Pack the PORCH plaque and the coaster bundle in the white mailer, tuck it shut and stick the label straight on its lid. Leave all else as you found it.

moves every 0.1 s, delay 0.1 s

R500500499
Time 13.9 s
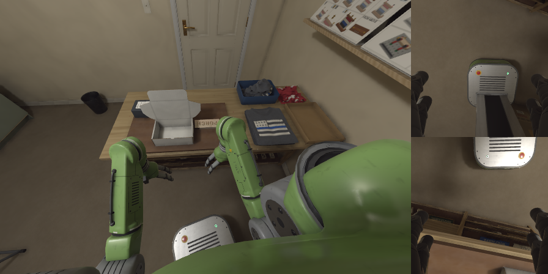C554 R520648320500600500406500465126t518426647i518574647m482574647r482426647e547613253 L444652300500600500594500534126t518574647i518426647m482426647r482574647e451615228

R500500499 L494504506501497501500
L485509515502493503500
L473512525503486505500
L462513532503479506500e494510530
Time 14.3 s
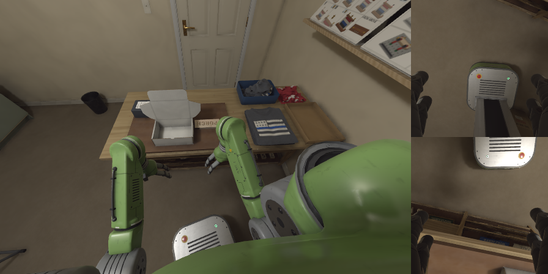C554 R520648320500600500406500465126t518426647i518574647m482574647r482426647e546613253 L440654303498600501592501539126t518574647i518426647m482426647r482574647e450617231

L454508534502474505500
L449500533501469504500
L446492528500467503500e481489542
L444488522500466501500e476484538
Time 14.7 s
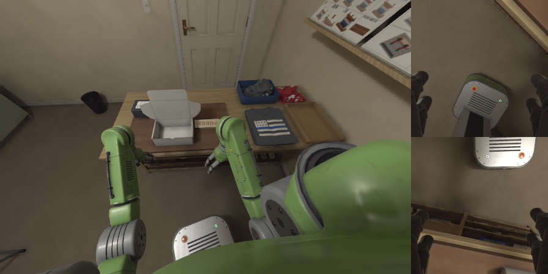C554 R520648320500600500406500465126t518426647i518574647m482574647r482426647e547613253 L418657318491600499567507574126t518574647i518426647m482426647r482574647e446619246

L443485515502467498500
L444483508504468495500
L453484503504473495500
L466488500503481496500
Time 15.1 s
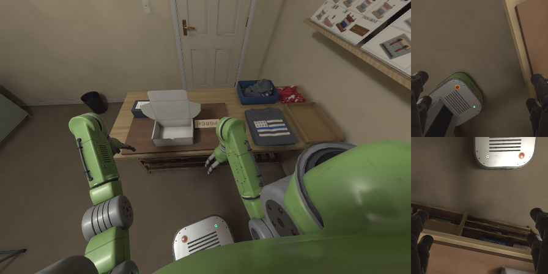C554 R520649320500600500406500465126t518426647i518574647m482574647r482426647e547614252 L397652323496600497530504595126t518574647i518426647m482426647r482574647e434613259

L481493499502490498500
hold
hold
hold
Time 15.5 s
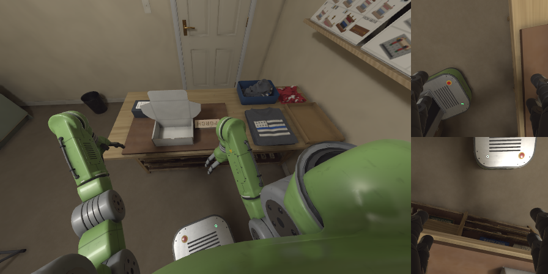C554 R521649320500600500406500465126t518426647i518574647m482574647r482426647e547614253 L388649324500600500512500599126t518574647i518426647m482426647r482574647e428611262

hold
hold
hold
L501498499
hold
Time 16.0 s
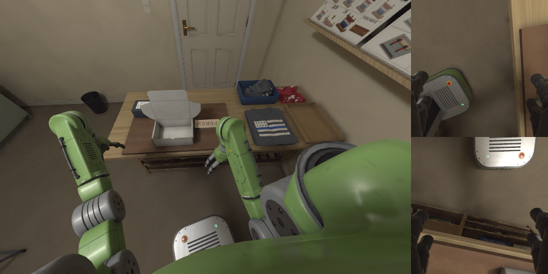C554 R521649320500600500406500465126t518426647i518574647m482574647r482426647e547614253 L388649324500600500512500599126t518574647i518426647m482426647r482574647e428611262

L501499499
hold
hold
B501499500
B504496503
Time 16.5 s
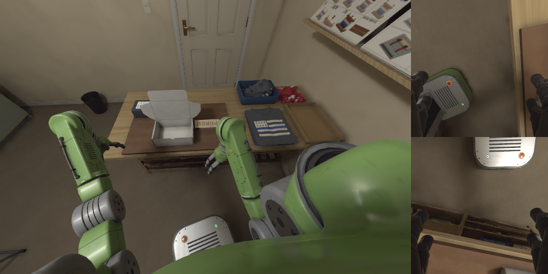C554 R521649320500600500406500465126t518426647i518574647m482574647r482426647e547614253 L388649324500600500512500599126t518574647i518426647m482426647r482574647e428611262

B511490507
B520484511
B528477515
B535471519
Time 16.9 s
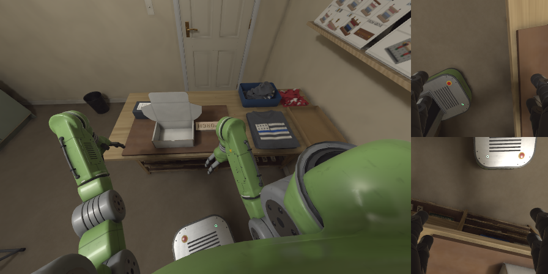C554 R521648321500600501406500465126t518426647i518574647m482574647r482426647e547614253 L388649325500600501512499599126t518574647i518426647m482426647r482574647e428611263

B540467522
B545463525
B549460527
B551458528
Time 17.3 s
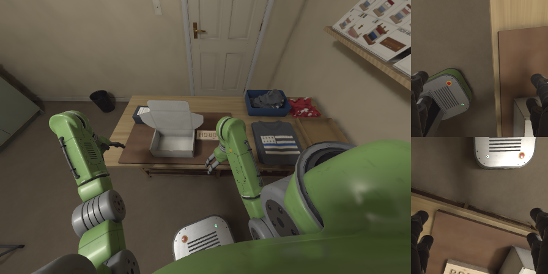C554 R520648320500600500406500465126t518426647i518574647m482574647r482426647e546614249 L388649324500600500512500599126t518574647i518426647m482426647r482574647e427611260

B552458529
B553458529
B552458529
B549460527
